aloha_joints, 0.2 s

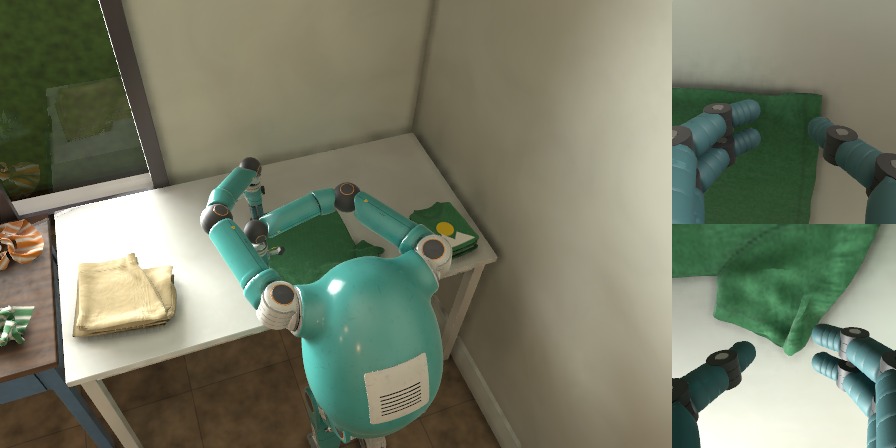R joints 124 3 -80 76 -84 84 97, 349 215 64, -1 0 -100, -100 -2 1, 40, tips 0 -29 146, 12 28 146, -12 28 147. L joints 118 46 -98 64 -72 77 41, 630 154 52, -1 1 -100, 100 2 -1, 34, tips 0 26 146, 12 -25 147, -12 -25 147. Torso joints 399. Base. Camera -726 443 1608, 59 -27 -76, -37 -93 4
[2.060, 0.803, -1.709, 1.120, -1.257, 1.346, 0.723, 0.27, 0.000, 0.026, 0.146, 0.012, -0.025, 0.147, -0.012, -0.025, 0.147, 2.156, 0.061, -1.390, 1.335, -1.467, 1.472, 1.699, 0.32, 0.000, -0.029, 0.146, 0.012, 0.028, 0.146, -0.012, 0.028, 0.147, 0.399, 0.000, 0.000, 0.000]

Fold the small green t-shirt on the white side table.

[2.054, 0.795, -1.709, 1.112, -1.260, 1.341, 0.724, 0.28, 0.000, 0.026, 0.146, 0.012, -0.025, 0.147, -0.012, -0.025, 0.147, 2.146, 0.062, -1.399, 1.338, -1.475, 1.463, 1.699, 0.32, 0.000, -0.029, 0.146, 0.012, 0.028, 0.146, -0.012, 0.028, 0.146, 0.399, 0.000, 0.000, 0.000]
